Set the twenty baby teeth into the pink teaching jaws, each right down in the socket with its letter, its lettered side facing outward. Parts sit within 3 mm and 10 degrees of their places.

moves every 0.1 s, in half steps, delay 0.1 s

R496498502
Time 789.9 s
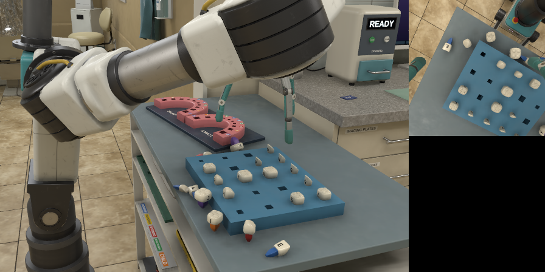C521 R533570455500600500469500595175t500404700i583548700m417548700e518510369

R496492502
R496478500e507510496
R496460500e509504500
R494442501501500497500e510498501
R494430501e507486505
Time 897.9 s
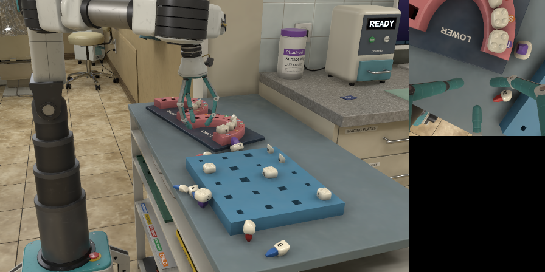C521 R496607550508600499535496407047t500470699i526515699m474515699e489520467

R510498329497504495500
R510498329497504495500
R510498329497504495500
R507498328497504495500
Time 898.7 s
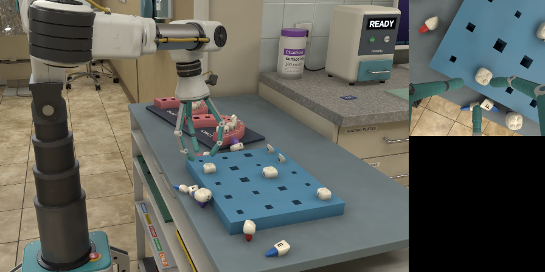C521 R499607495514599497531493405047t500470699i526515699m474515699e442522427

R508498346e369510464
R506506376497502495500e402510478
R503512412e433510486
R501512452
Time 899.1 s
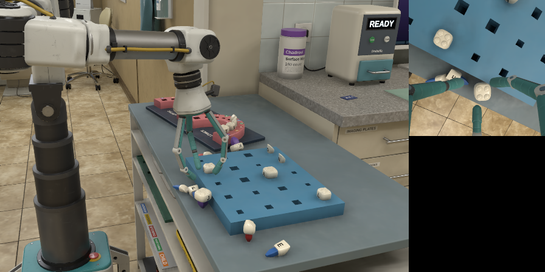C521 R501607472516599497529492405047t500470699i526515699m474515699e421523421

hold
hold
hold
R498498501
hold
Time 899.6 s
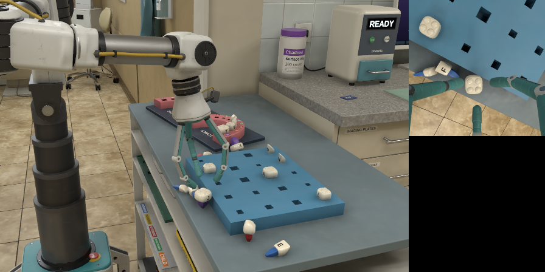C521 R501609467517598496529491405047t500470699i526515699m474515699e416523420

R499508503499500503500
R501524502502500508500
R502542504501500511500
R501554502
R499548503
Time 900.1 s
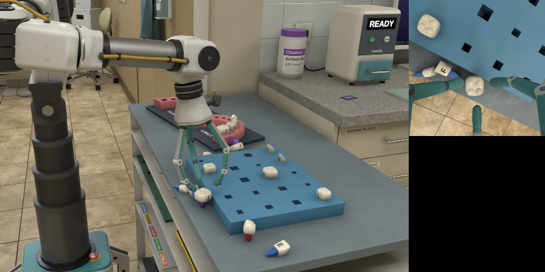C521 R501612467514599497529493405047t500470699i526515699m474515699e419523420

R496530502501500502500
hold
hold
hold
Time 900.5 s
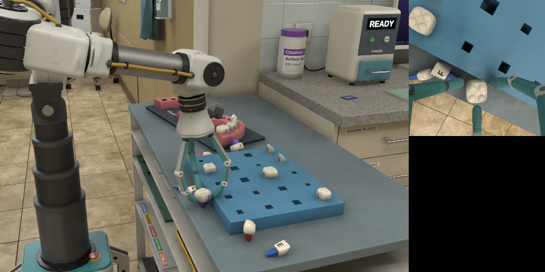C521 R501619467512599497530494405047t500470699i526515699m474515699e422523421

hold
Rt500504500i496498500m504497500
hold
Rt500504500i496498500m504497500
Rt500504500i496498500m504498500
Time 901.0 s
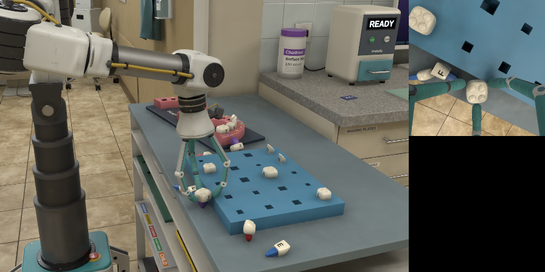C521 R501619467512599497530494405040t500474699i523514699m477513699e422523421

Ri496497500m504498500
Rt500504500i496497500m504498500
Rt500504500i496497500m504498500
Rt500499500i495497500m501500500
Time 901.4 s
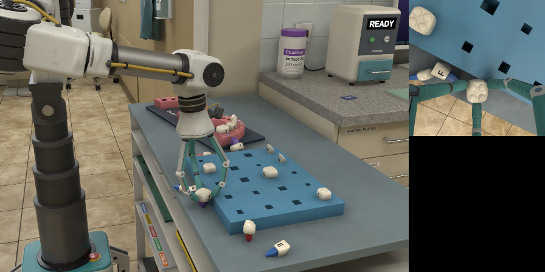C521 R501618467512599497530494405033t500478699i521512700m481511700e422523421

R498500501t500502499i495497498m505497498
Rt500507498i489494496m511493496
Rt500513496i485491494m516491494
hold
hold
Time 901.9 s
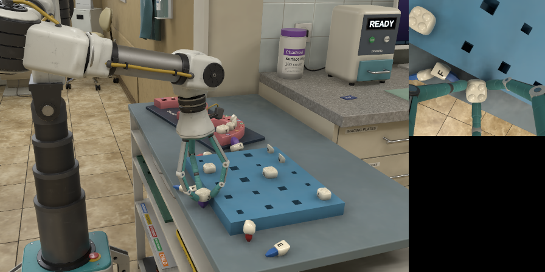C521 R501619467512599497530494405030t500478699i519511699m482510699e422523421

hold
R496472502
R497448506
R496422527
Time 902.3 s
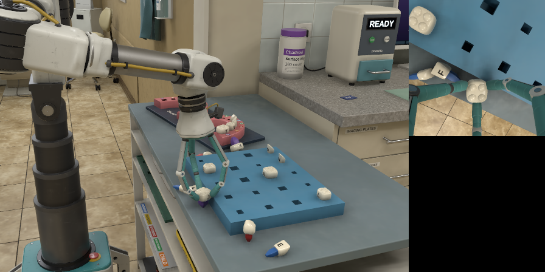C521 R501617467512599497530494405030t500478698i519511699m482510699e421523421

R491416555
R487434598500502500500
R481462633
R477484660500504500500
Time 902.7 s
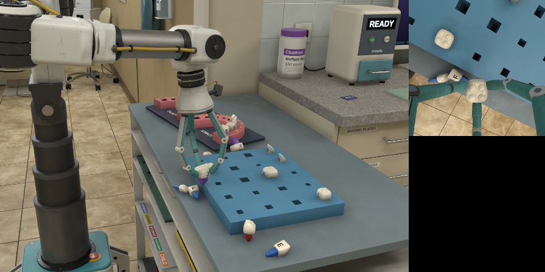C521 R500606476512599497529494405030t500478698i519511699m482510699e423522421

R476494670500504500500
R475496673500504500500e646494560
R473498674500504500500i486490495m514490495e651492578
R473498674501504502500e654484592
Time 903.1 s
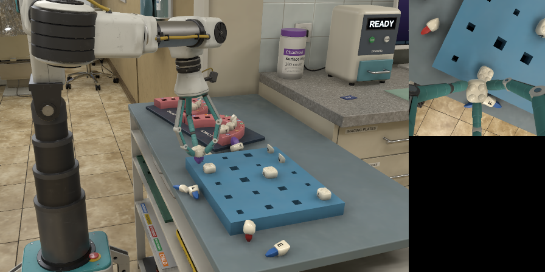C521 R498605503512599497527494404030t500478698i519511699m482510699e443522427

R473498674501504502500e652486609
R475496673500504500500
R475496673502506499500
R473498674
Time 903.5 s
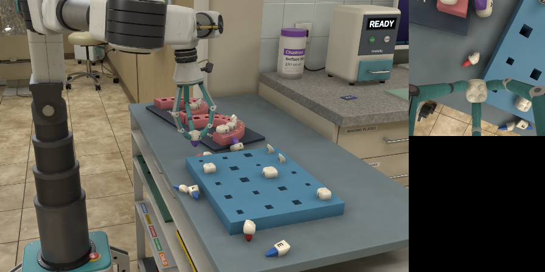C521 R495605533511599496525493403029t500478698i518511699m482510699e476519450

R473498674502504499500
R473498674500504500500e597500672
R473496674500504500500
R473498674500504500500i487490496
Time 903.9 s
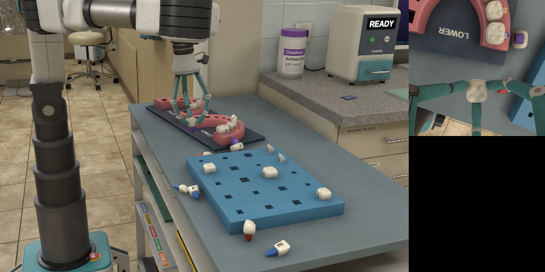C521 R492605557511599496523493403029t500478698i518511699m482510699e490519470

R472498672503504501500
R472498672503504501500
R472498672502504499500
R474498666502504499500
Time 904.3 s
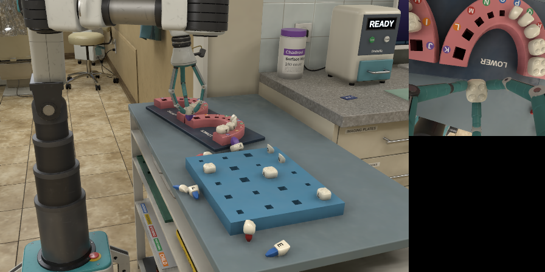C521 R489605585511599496520493402030t500478698i519511699m482510699e500520499

R475498656502504499500e496504652
R480500627
R484502593502502499500
R489504556
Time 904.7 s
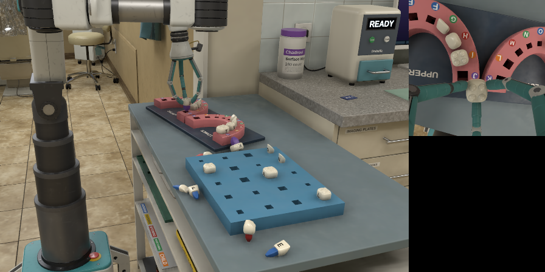C521 R486605608511599495518493402030t500478698i519510699m482510699e501521525

hold
hold
hold
hold
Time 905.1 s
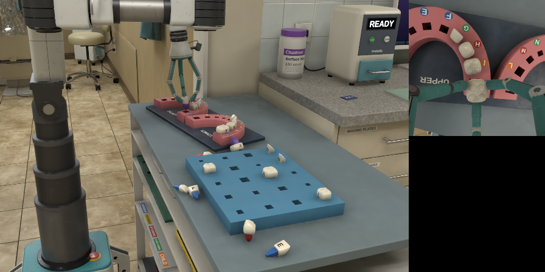C521 R486606613511599496518494402030t500478698i519511699m482510699e500522531

R499510498503498501500
R498522496504496503500
R497532495
R498534496502498504500
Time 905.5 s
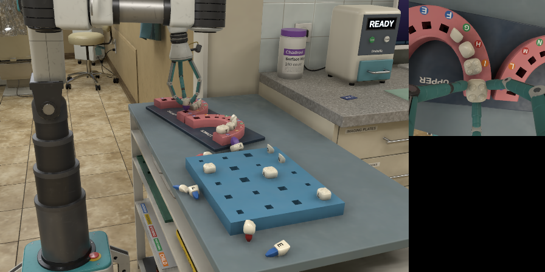C521 R486608613510599497519495402030t500478698i519511699m482510699e501523530

R497534499i487489495m514491495
R496532502
R498522501
hold
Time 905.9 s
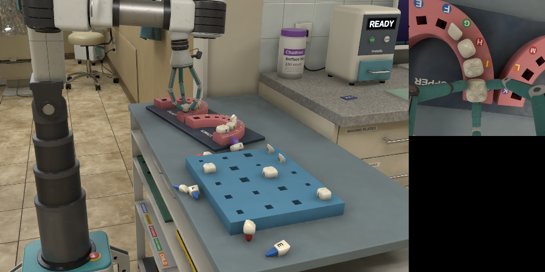C521 R486614613509600498520496402030t500478698i519510699m483509699e501526529

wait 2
Rt500506499i493495498m507496498
Rt500501500i500500501m500500501
Rt500499500i501500500m499500500
Rt500499500i501501500m499501500
Rt500498499i502501499m498501499
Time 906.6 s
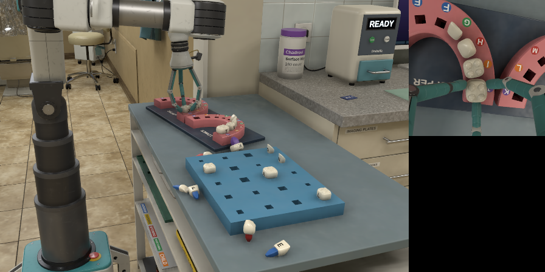C521 R486614613509600498520496402033t500476699i520511699m481510699e500527530

Rt500498500i502501500m498501500
Rt500493500i505503500m493504500
R496498502t500494501i505503501
Rt500497500i504503500
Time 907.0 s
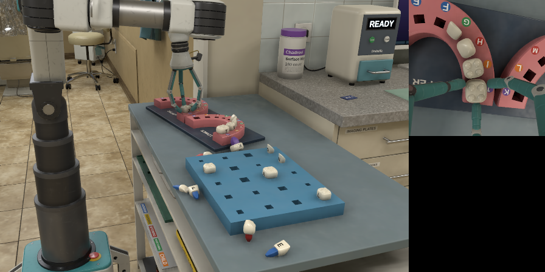C521 R486615613509600498520496402045t500470699i525513699m475514699e500527529

Rt500500501
Rm500501500
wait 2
R498476501
R498454492500502500500
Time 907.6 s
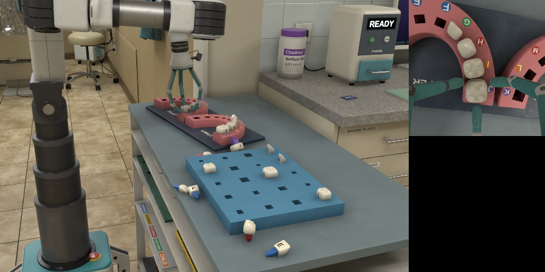C521 R485614613509600498520496402048t500469700i527515699m474515699e500527530

R500446457504512503500
R504456414508524507500t500503499i498499500m502499500
R509474373510536510500t500506499i493497500m507496500
R509486348512544514500t500505500i491496500m504498500
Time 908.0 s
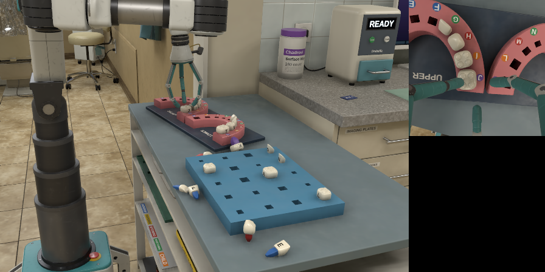C521 R486608605507600500513499401045t500471699i526514699m475515699e501524523

R508494337511548517500t500504500i496498500m504498500
R507496335512548518500t500504500i497498500m503498500
R507498335512548518500t500501500i500499500m500499500e439508290
R507500335510548519500t500504499i494496499m505497499
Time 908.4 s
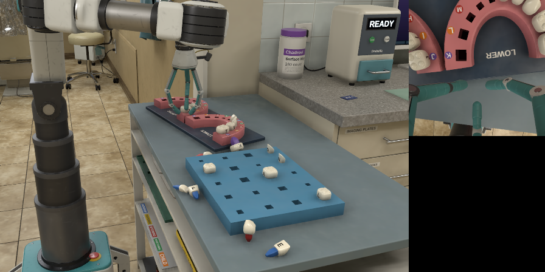C521 R486607580499600507487506401032t500477699i519511699m481511699e499526492

R507498335508548519500t500501500i499499500m501499500
R507498335507548521500t500502499i497499499m503498499
R507498335507546521500t500506499i493496498m508495498
R508498334505546522500t500499500i500500501m501500500
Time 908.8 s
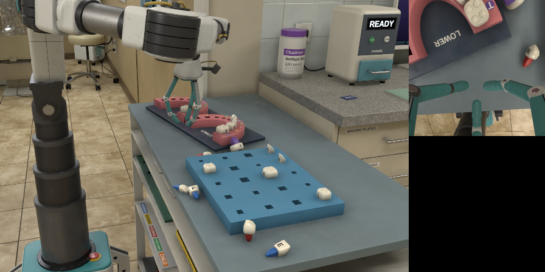C521 R487607551490598514458509410023t500480698i514508698m485509698e479527454

R508498334505546522500t500503500i496497499m505498499
R508500334503546523500t500497502i506503502m495503502
R508500334502546524500t500499501
R507498335503546526500
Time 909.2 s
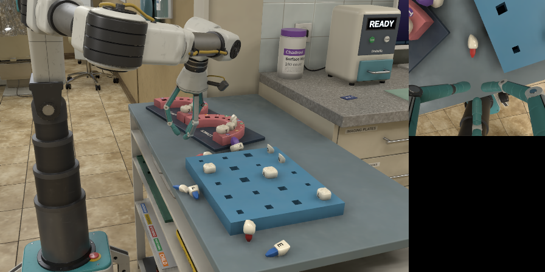C521 R487607528483596520438506422022t500481699i514508699m486509699e461526438

R508498334501546527500
R508500337501544527500
R506510347500540525500
R507524365498536522500
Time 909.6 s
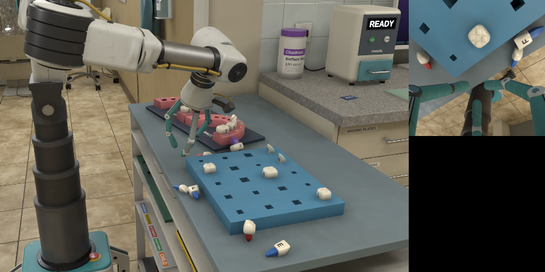C521 R488607502475593527420496440028t500479699i518510700m483510699e441522426

R503540405497526515500
R501546447
R499538480
hold
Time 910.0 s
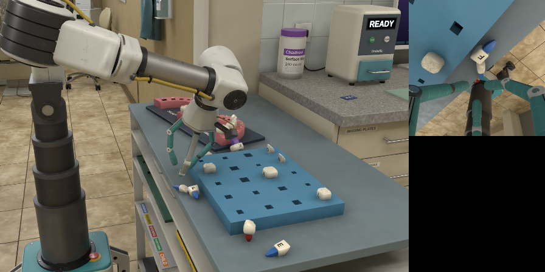C521 R488613487471591530413489451028t500479699i518510700m483510699e434521424

hold
hold
R498498501500500500500
hold
hold
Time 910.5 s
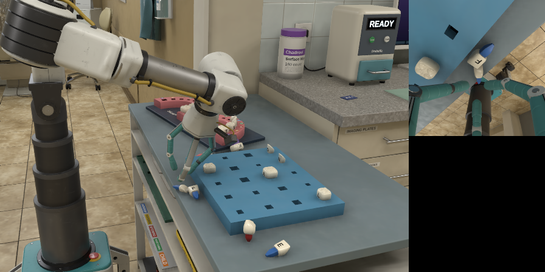C521 R488615487471591530413489451028t500479699i518510700m483510699e434521424

R497518504500498500500
R497540504500496500500
R497556504
R499558503
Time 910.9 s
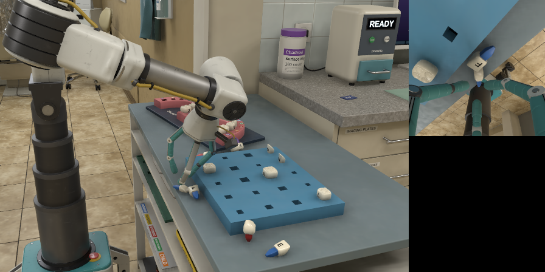C521 R488618487471591530414489450028t500479699i518510700m483510699e436521424

R496542502
hold
R496506502
Ri502501501
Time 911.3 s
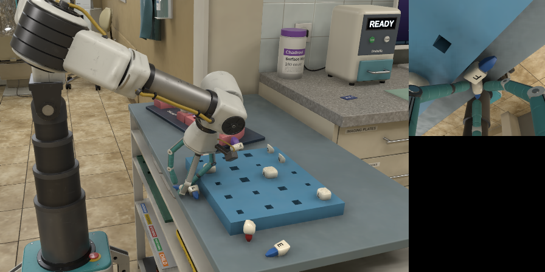C521 R488625487471591530414489450026t500480699i516509699m483510699e438523425

Ri503501501
Rt500504500i498498501m504498500
hold
Rt500504500i498498501m504498500
Rt500504500i498497501m504497500
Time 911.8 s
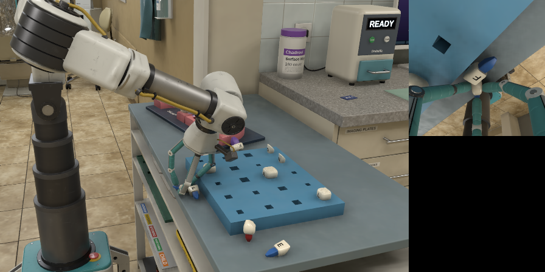C521 R488625487471591530414489450018t500484699i512509699m486508699e438523425

Rt500499500i502500501m504497500
Rt500501500i500499500m502499499
Rt500506498i494495498m508496497
Rt500511496i490492496m511495495
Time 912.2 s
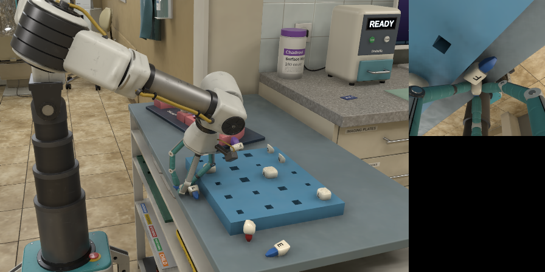C521 R488625487471591530414489450017t500483700i512508699m488507699e438523425

hold
Rt500510497i490492496m509494497
Rt500510497i489490495m509494497
Rt500511497i488488494m510493497
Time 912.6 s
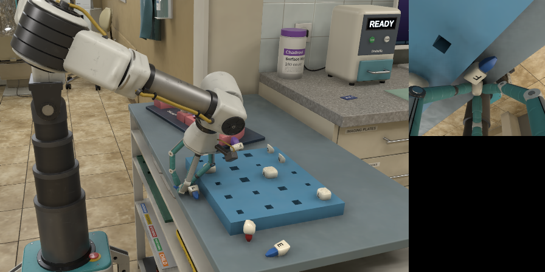C521 R488625487470591530414488450012t500486699i510508699m491506698e438523425

Rt500512496i487487493m511493496
hold
R498496501
R498474501
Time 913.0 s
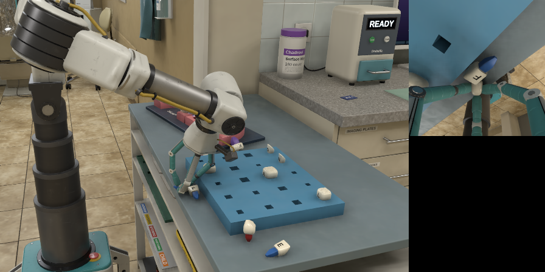C521 R488625487470591530414488450012t500486699i509508698m491505698e438523425

R501448502501498497500
R514416501501496488500t500513496i488486494e474490489
R530402502500492479500
R557420501500488466500
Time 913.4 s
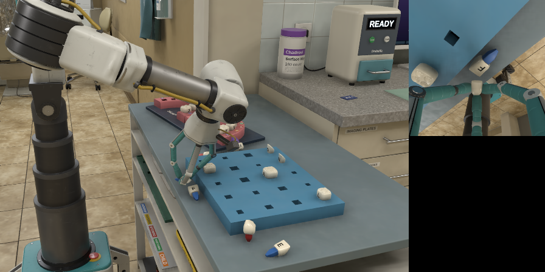C521 R490617487473592530415491449011t500486699i509508698m492505698e436522424

R581448499499482453500
R597474498497478445500t500513495i488485493m509495497
R604488499497476440500
R606494498495476439500
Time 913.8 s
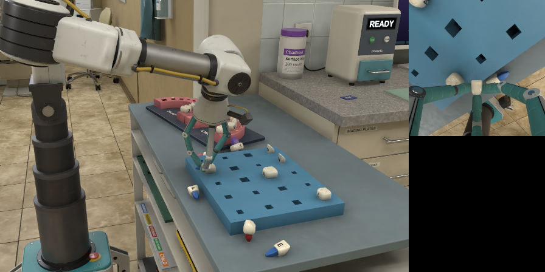C521 R504609486493596527420511441011t500486699i510507698m492505698e433520423

R606496498492476438500
R606498498489476438500
R606498499489476438500i488485493m507495497
R606498499486476437500
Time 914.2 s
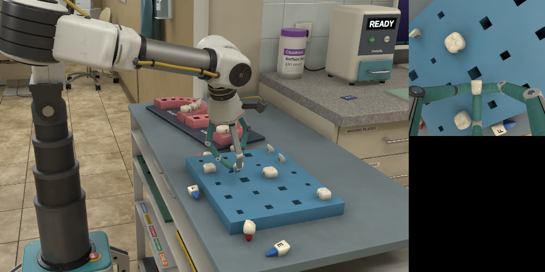C521 R525609485525594523439534429011t500485698i510507698m492505698e433520423

R606500499485478438500
R605502500481480440500
R605502500479480441500
R606502502477482440500t501513496i487484493m506495498
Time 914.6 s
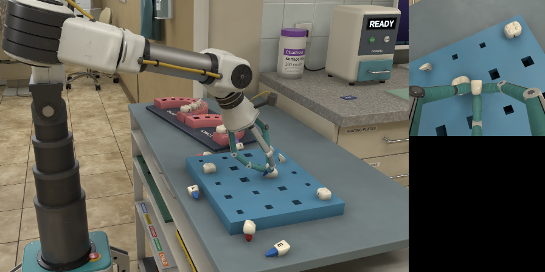C521 R542609484549585519458542420011t500485698i510507698m492505698e434521424

R602502500478482442500
R587506501480486450500
R566506501484488461500
R540504503489494476500
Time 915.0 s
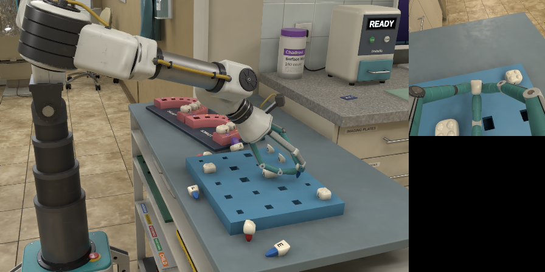C521 R560609483570569515478541412011t500485699i510506698m492504698e440523426

Rm505496498
R505498502497500495500
hold
Rt501511496i489486494m502497499
